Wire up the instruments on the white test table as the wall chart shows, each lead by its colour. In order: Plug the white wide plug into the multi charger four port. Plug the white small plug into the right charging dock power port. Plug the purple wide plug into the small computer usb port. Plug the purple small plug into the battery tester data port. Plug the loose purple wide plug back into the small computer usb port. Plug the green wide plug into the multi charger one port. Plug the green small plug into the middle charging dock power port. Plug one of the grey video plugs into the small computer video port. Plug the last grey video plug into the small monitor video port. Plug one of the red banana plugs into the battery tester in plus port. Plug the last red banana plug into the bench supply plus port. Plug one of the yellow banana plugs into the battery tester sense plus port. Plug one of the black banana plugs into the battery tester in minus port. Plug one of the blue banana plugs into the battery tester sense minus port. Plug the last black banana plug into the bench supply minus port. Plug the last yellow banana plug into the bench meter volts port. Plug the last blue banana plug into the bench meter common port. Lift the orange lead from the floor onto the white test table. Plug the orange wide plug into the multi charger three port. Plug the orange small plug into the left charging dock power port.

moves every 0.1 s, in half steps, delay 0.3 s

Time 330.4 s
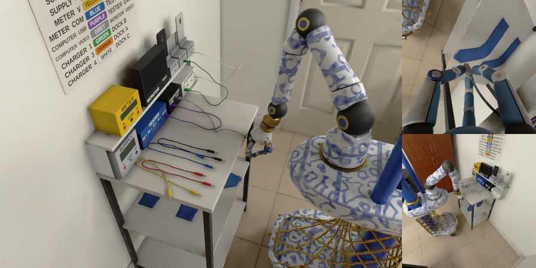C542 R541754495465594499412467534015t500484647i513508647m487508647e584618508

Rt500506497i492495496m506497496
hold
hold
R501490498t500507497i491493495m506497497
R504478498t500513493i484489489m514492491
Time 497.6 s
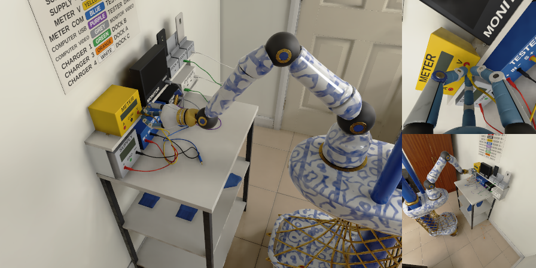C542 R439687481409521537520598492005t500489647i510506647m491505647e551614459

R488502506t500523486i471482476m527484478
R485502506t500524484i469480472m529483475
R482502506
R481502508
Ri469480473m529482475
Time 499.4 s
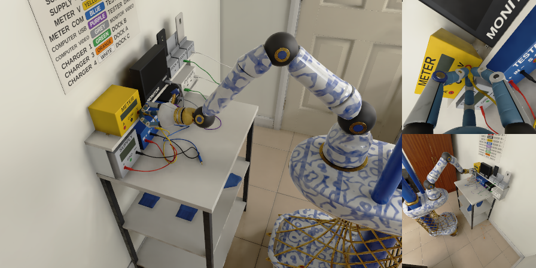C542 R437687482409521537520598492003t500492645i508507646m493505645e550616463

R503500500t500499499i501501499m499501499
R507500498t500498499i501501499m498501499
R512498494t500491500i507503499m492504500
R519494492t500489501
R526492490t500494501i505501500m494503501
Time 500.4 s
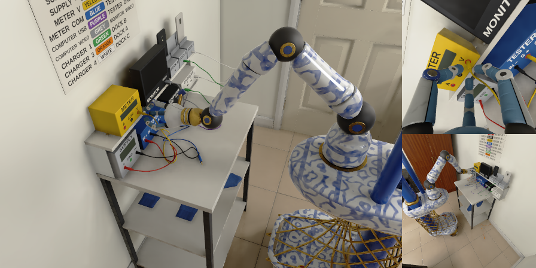C542 R444685479409521536519598492024t500479646i517510646m483510646e554612462

R536492487507498491500
R519498495513494477500
R516506500519486464500
R520510501521480455500
R526516503520474449500
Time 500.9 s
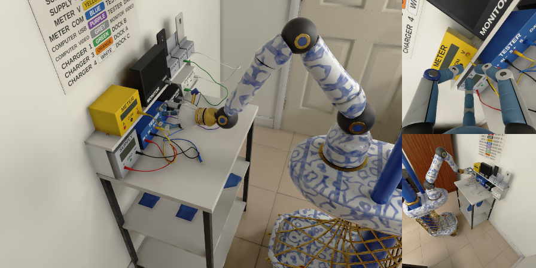C542 R455683474410524536524597496024t500480646i517510646m483510646e561605459

R527522504519470451500
R529524508515468453500
R531524506512466456500
R535524505511462455500
R539528506511458455500
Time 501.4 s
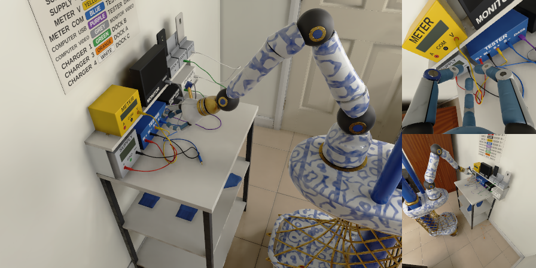C542 R462688474419553524558579522024t500480646i517510646m483510646e570598457

R542528508511452455500
R547530509511448455500
R552530508509444456500
R555530505508440458500
R556532506500436462500e487520551
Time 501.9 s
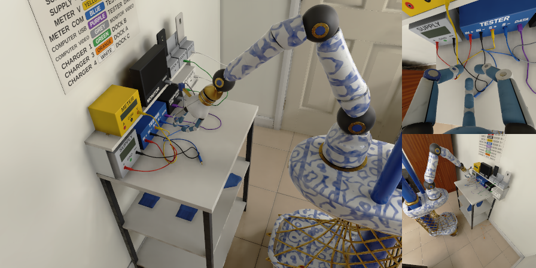C542 R472696475440580504568548555024t500480646i517510646m483510646e574596459

R555532505495436465500e484526559
R556532506488438470500
R556530504484438475500
R547526505481448482500
R537522504482458488500
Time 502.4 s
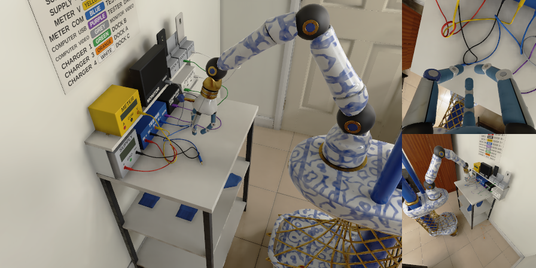C542 R488704476474595482540527588024t500480646i517510646m483510646e572600470

R524514502486472492500
R514508501491484495500
hold
R503502500498498499500
hold
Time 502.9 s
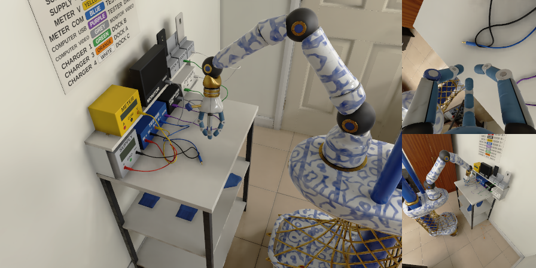C542 R499709477496593464509536593024t500480646i517510646m483510646e568607481

hold
R496500499500494500500
R488500498500488500500
R480500497500476500500
R474498497500466500500
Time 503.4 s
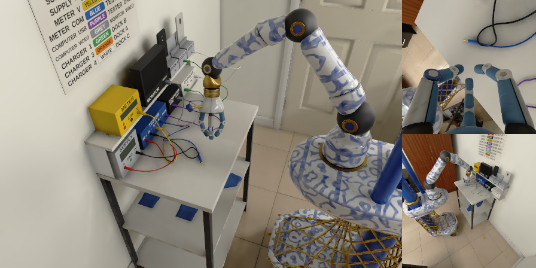C542 R499709477497593463507537592024t500480646i517510646m483510646e568608482

R471498498500462500500
R475500496500466500500
R483500496500476500500
R488498498500486500500
hold
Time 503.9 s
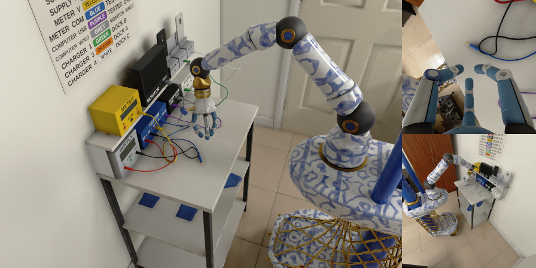C542 R494709476507593463483537591024t500480646i517510646m483510646e562614483

R498500499
hold
hold
R493512489
R487526477
R484540469
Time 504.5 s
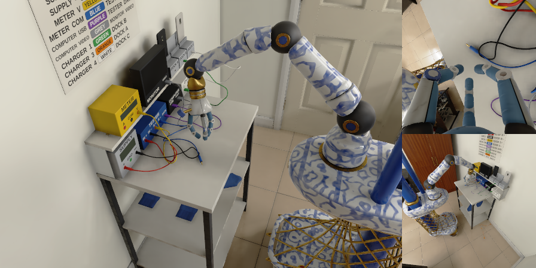C542 R492709476510593464474538589024t500480646i517510646m483510646e558617483

R485548465
R489554466
R494556469502502501500
R499550476
R501538480
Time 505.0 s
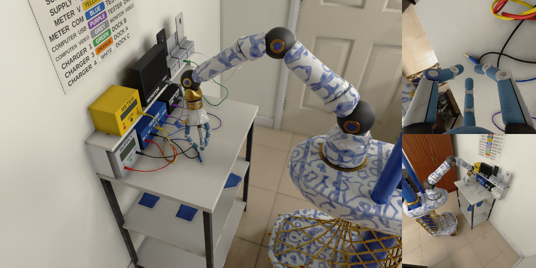C542 R489717470511593464475538589024t500480646i517510646m483510646e554621482

R502526488
R502516494
hold
R501504498m499500501
Ri501501501
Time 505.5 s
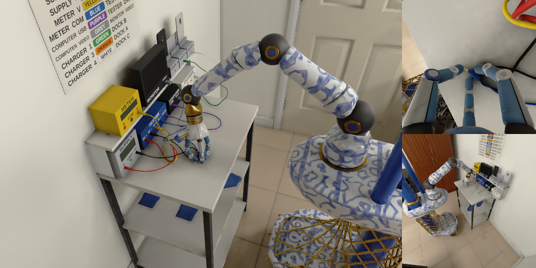C542 R488728464510593464475537590024t500480646i517510646m483510646e550625480

hold
Rt500502500i499500501m500500501
R501502498t500505500i497499501m503499501
Rm503499501
R501500498t500505500i496498500m504499500
Rt500505500i496498500m504498500
Rt500505500i496498500m504498500
Rt500505500i496498500m504498500
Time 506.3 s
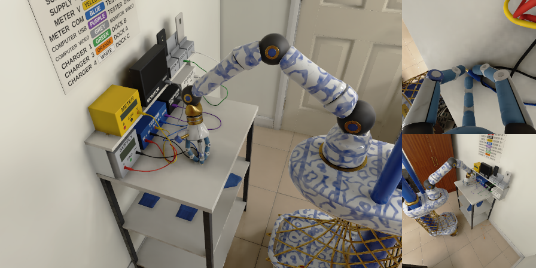C542 R488729464510593465475537590016t500484646i514508646m486508646e550625480

Rt500505500i496498500m504498500
Rt500505500i500501500m500501500
Rt500501499i497499498m503499498
Rt500504497i492496496m507496496
Ri491495496m508495496
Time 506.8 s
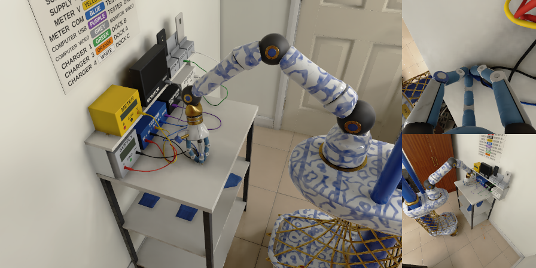C542 R488729464510593464475537590006t500491647i511506647m489506647e550625480

hold
R500502500i494498497m507498497
R500502500t500504498i494498497m506498497
hold
hold
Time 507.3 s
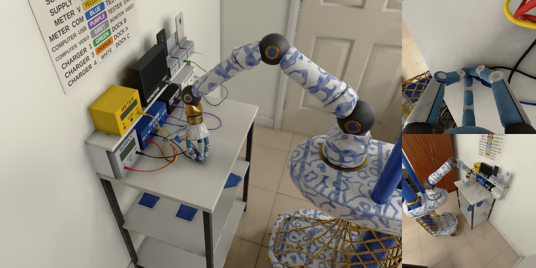C542 R488729464510593464475537590001t500493646i508503646m491503646e550625480

hold
R503492500t500505498i492497496m508497496
R510486497500498500500t500506497i490496495m510496495
R527478496502492501500i490496494
R546476493502482501500
R563480489505466504500t500506497
R575488486506454505500m510495494
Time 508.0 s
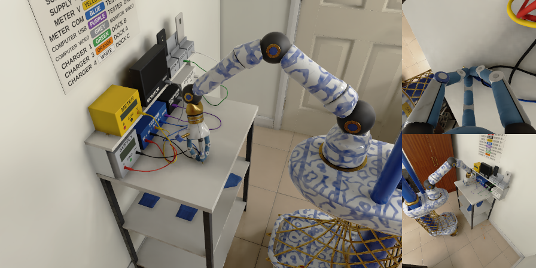C542 R489727463510593464475537589001t500494645i509504646m491504646e551624480

R581494485506448505500
R580500487506448505500
R580504487509448505500
R581506485509448505500
R581508482508448503500
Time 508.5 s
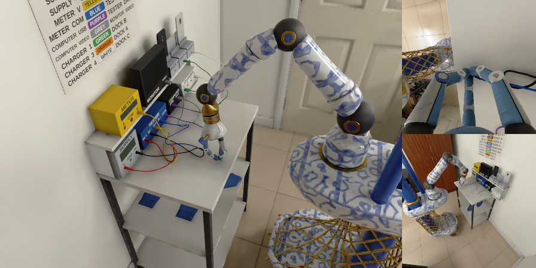C542 R508724461516595474442530576000t500494645i509503646m492504646e559613478

R578512483506450505500
R569518484505460504500
R560520486504472501500
R539518490503486500500
R523512493
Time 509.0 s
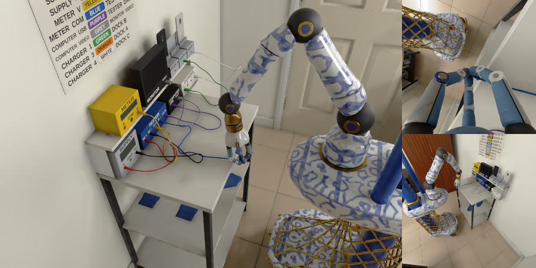C542 R529727457519598489413522544000t500494645i509503646m492504646e568603472

hold
hold
R500500500
hold
hold
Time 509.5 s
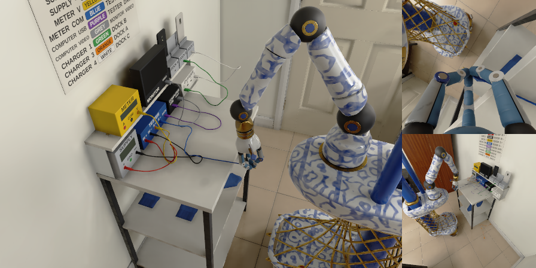C542 R536730455519598493409521536000t500494645i509504646m492504646e569601470

Rt500501498i494498496m506497496
R499498502500500503500t500493500i502503499m498502499
R496498502t500487502i508506501m492506501
R496498502502500504500t500487502i509507501m491507501
R490496503504500508500
R486492504506500512500i503502501m496502501
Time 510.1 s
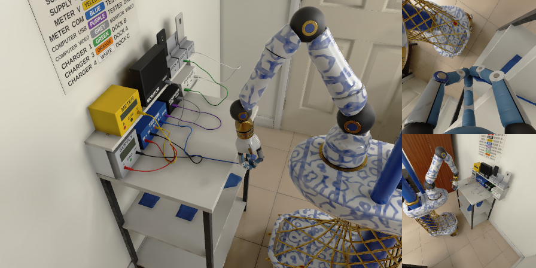C542 R536730456519598493409520536002t500492645i509504645m491504645e569601470

R481490508506500515500
R477490510508500519500
R477490510508500522500
R478488508507500521500
R485492506504500514500
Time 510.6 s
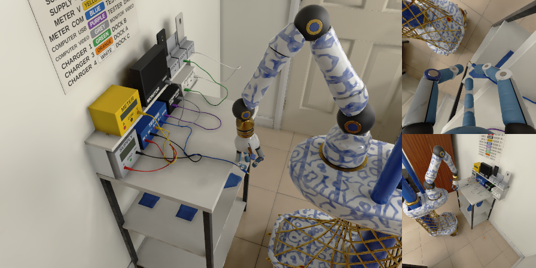C542 R533729457511599496408511537025t500479647i518510647m482511647e572599467

hold
hold
hold
R500514497502500497500
R498528496505500497500
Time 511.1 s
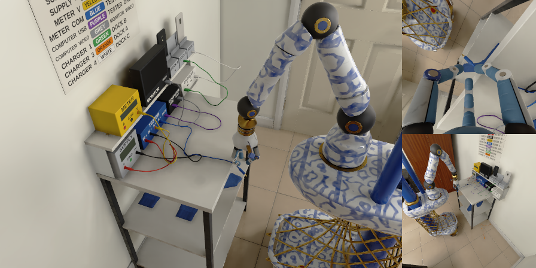C542 R528727459497600501407497537025t500479647i518510647m482511647e575597464

R497540495505500497500e459522493
R498544496507498498500e458526492
R500540497e462524490
R500534500503500500500
R502524501
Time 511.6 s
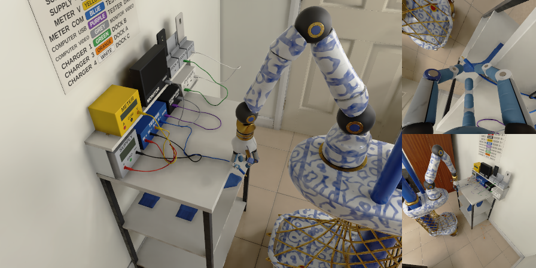C542 R528731458499600503407497537025t500479647i518510647m482511647e570599463

R500514500
R500504500
hold
hold
R500500500
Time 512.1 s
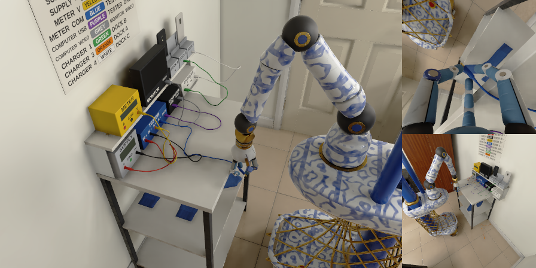C542 R527740458500600506407498537025t500479647i518510647m482510647e562604461

Rt500503500i497498500m503498500
R499504502502498501500t500505500i495497500m505497500
R497506500500498503500t500505500m505497500
R499504502500498503500t500505500i495497500m505497500
Rt500505500i495497500m505497500
R500500500t500505500i495497500m506497500
Rt500505500i499499499m502499499
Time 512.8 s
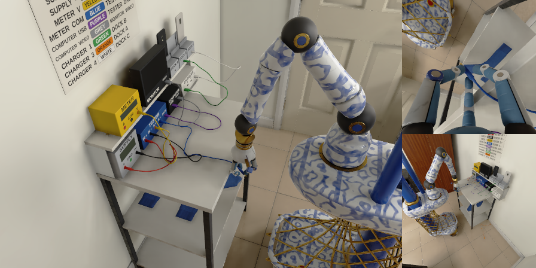C542 R527741458499600507407496536016t500484647i514508647m486508647e562605460

Rt500501499i496498498m504498498
Rt500504497i491495495m508495495
Rt500504497i490495495m510495495
hold
hold
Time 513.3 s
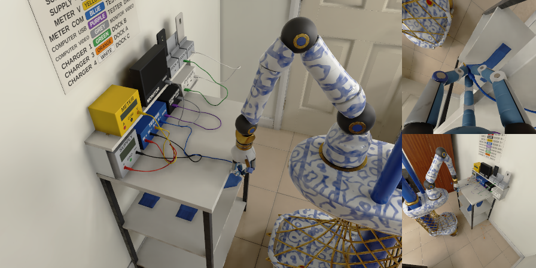C542 R527741458498600507407496535008t500489647i511506648m489506648e562605460

R506490499502498497500
R511478499505496494500t500508496i486493492m514494492
R520456498508494486500t500513493i480490487m520490487
R524434502513488480500t500514492i478489485m522489485
R519410505519474479500
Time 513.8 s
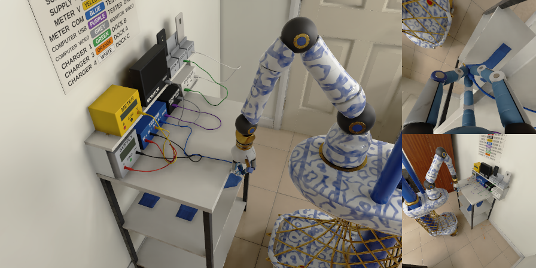C542 R527741458499600507406496535006t500489646i510505647m490505647e562604460

R506396505521458481500
R481398508521444486500m522490486
R456410511522436495500t500512494
R437428511520432501500
R428444510519430502500
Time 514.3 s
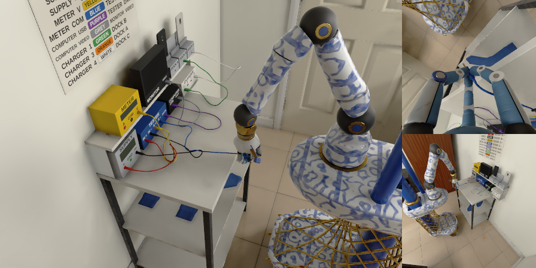C542 R532722459510597521402506516004t500491645i510505647m490505647e574596456

R423456507520428501500
R419464505522428502500
R418470504522428502500t500512493i477490485
R418474504523430500500
R415478504524432499500
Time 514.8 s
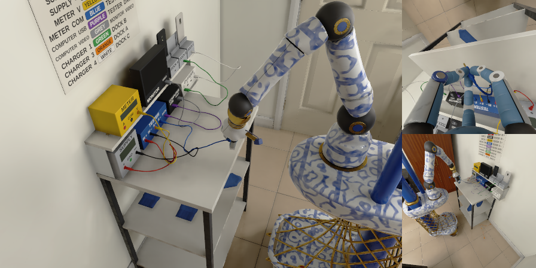C542 R516704462492592539410510458004t500491645i510505647m490505647e580592453

R412478504527430498500
R411476503528430500500
R412476504531432499500i477491485m523491485
R411476506534434499500
R411476506536436500500
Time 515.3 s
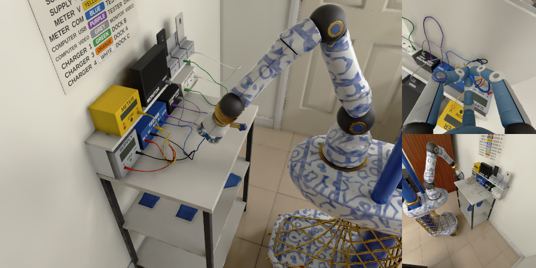C542 R493697463467583544451524416004t500491645i510505647m490505647e576594453

R412476504538436500500
R414478505540436498500
R415482507541438497500e470522515
R417484508544440496500e469524516
R421488509547442496500
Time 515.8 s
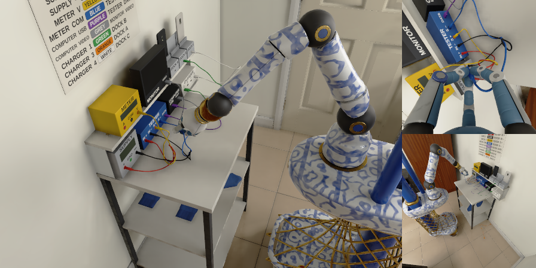C542 R472691464445573542498549413004t500492645i509505647m490505647e570598455

R427490508548444497500
R437494509542452498500i477491485m523492486
R448498510535462497500
R465500508527474498500
R479502507516484500500
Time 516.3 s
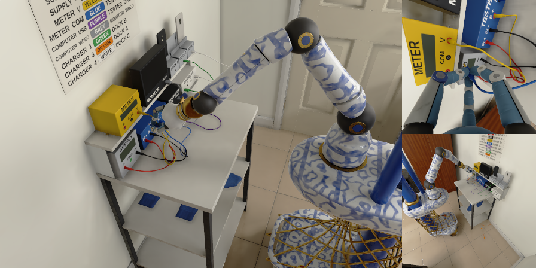C542 R448686466427559533542578454004t500492645i509505647m490505647e562604458

R490500503507490501500
hold
hold
Rt500511494i476492485
R499500502
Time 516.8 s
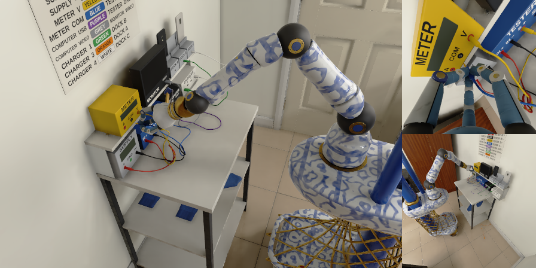C542 R439685468421554528551584481004t500492645i510505647m490505647e557608459

R495498506502504504500
R490498513504506508500
R487498513504508511500
R486496512504508511500
R487498507504504508500
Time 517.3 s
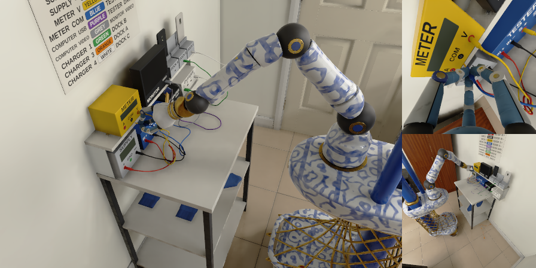C542 R439685468421554528551584482004t500492645i509506647m490505647e557608459

R489498504
R491498505t500510495m524492485
R489498504
R488500506
R488500506
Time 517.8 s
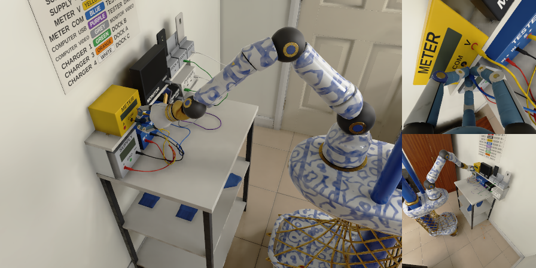C542 R436685471418547534543588482004t500492645i509506647m490505647e554611459

hold
hold
hold
hold
R500500500
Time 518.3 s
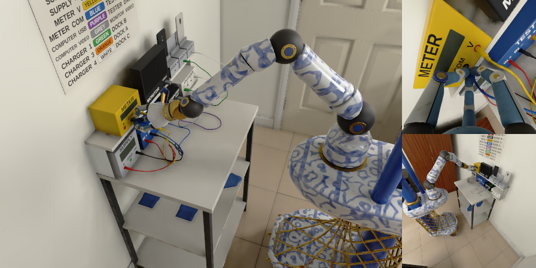C542 R434685472418547534543588482004t500493645i509506647m490506647e553612459

Rt500508495i476491484
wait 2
Rt500505498i485495492m515495492
Rt500501500i497499499m503499499
Rt500499500i501500500m499500500
Rt500499500i501501500m499501500
Rt500498499i501501499m499501499
Rt500497499i501501499m499501499
Rt500497500i502501500m498501500
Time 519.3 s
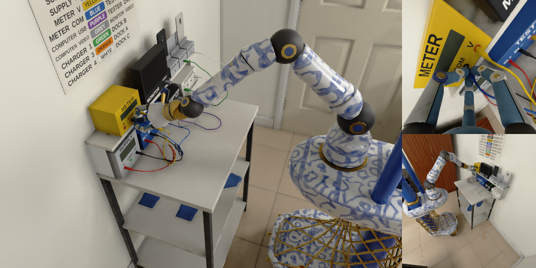C542 R434685472418546534543589482008t500491645i511507647m489507647e553612459

Ri501501500
R500502503502500504500t500499501
R502508504508500516500t500498501
R503512502513500528500t500498501
R502510497515498535500t500498501
R502508494513496531500
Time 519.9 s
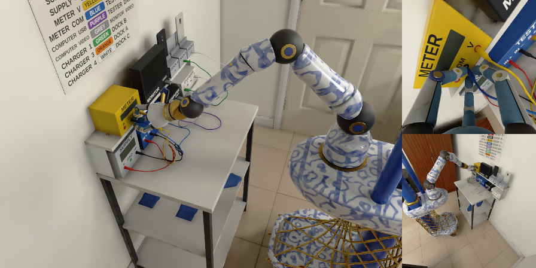C542 R433685472418546534542589482013t500487645i513508647m487508647e553612460

R501504496506498518500i500499500
hold
hold
hold
R503502500502498501500t500505500i496498500m505497500
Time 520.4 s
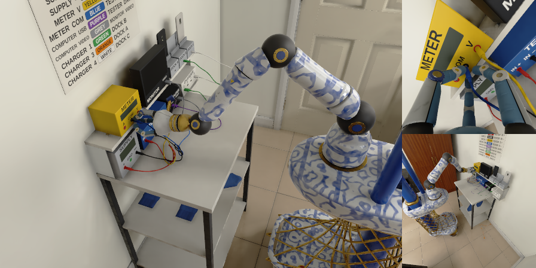C542 R434686472410522537520598492015t500485647i513508647m486508647e549617463

R504502498i495497500
R504500498t500500499i495497500m505497500
R501500498499500502500t500499499i495497499m506497499
Rt500503499i498499499m502499499
Rt500508498i495497497m505497497
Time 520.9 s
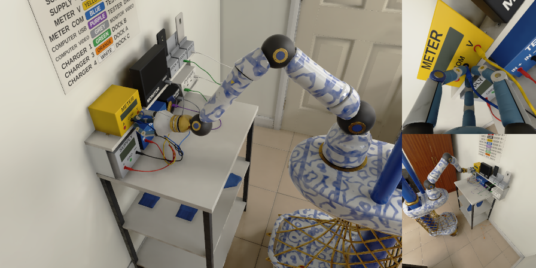C542 R434686471409521536519598493010t500486648i511506647m489506647e549618463

Rt500511496i491495494m509495494
R501500498t500511495i488493493m512493493
R501500498501502498500m511493493
hold
Ri489494493
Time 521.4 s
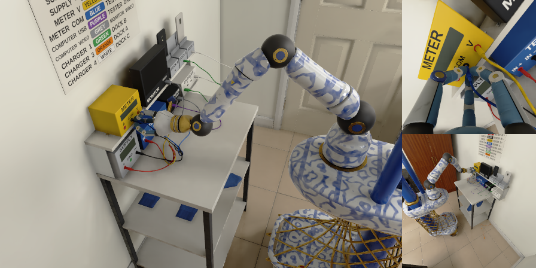C542 R434686471409520536519598492005t500487647i508505647m492505647e549618463

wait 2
R499500502t500516491i482489487m518488487
R496500502t500524485i472484477m528483477
R493500502t500526483i470483474m530482473
R490500503m530481473
R488502506i471482474m529481473
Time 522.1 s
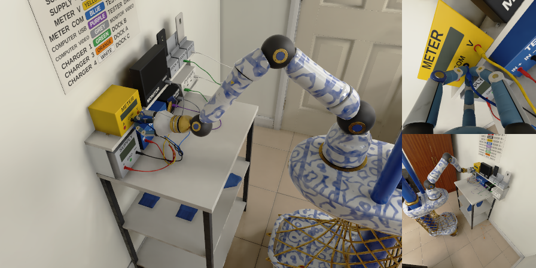C542 R434686471409520537519598493004t500488647i508505646m492505647e549618462

R487502507i471481474
R484502508
R481502508
hold
hold
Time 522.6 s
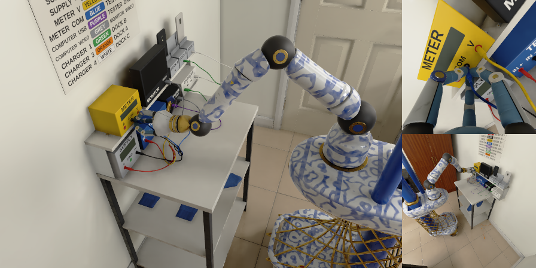C542 R434686471409520537519598493003t500489646i507506646m493506646e548618462

hold
R484502508t500526483i469481472m530480472
R483502509
R481502508i469480471
R481502508
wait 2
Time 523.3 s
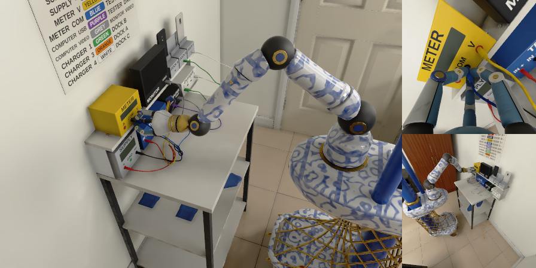C542 R433686472409520537519598493003t500490645i507506646m494507646e548619462

R492502504t500520488i475484480m524484480
R496500502t500507497i491494495m509494495
R500500500t500499500i500501500m500501500
R501500498i500501500m499501500
R501500498t500499499i501501499m499501499
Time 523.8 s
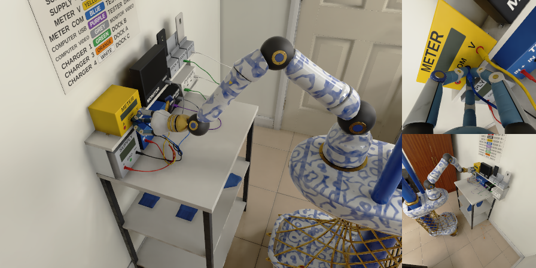C542 R432686472409520537519598493003t500489645i507506646m494507646e548619463

R507498498t500499499i501501499m499501499
R512498494t500495500i506503500m494503500
R519496492t500489501i511505500m489504501
R526494490t500491501i509503500m490503501
R536492487t500496500
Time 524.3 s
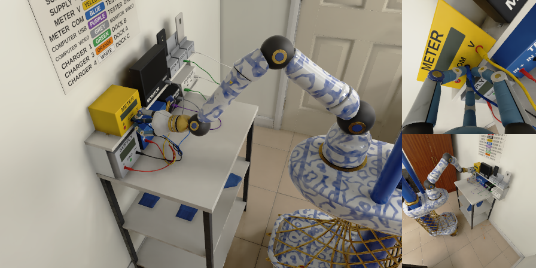C542 R433686472409521537519598493009t500486645i510508646m492508646e549618462

R544490484m497500500
R549488480t500501500
R551488477
R552486480498500499500
R546490488497506495500
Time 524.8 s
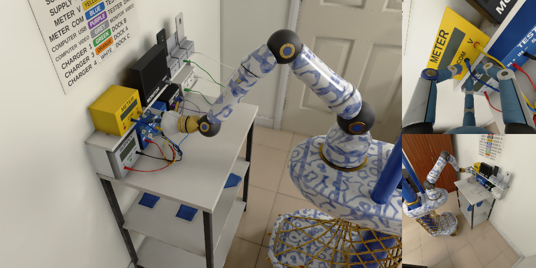C542 R441684469409520537519598493029t500477646i519512646m481512647e553613461

R541492500495514493500
R548492513492522491500
R563492524488530486500
R571490536487536484500
R572492545486540486500
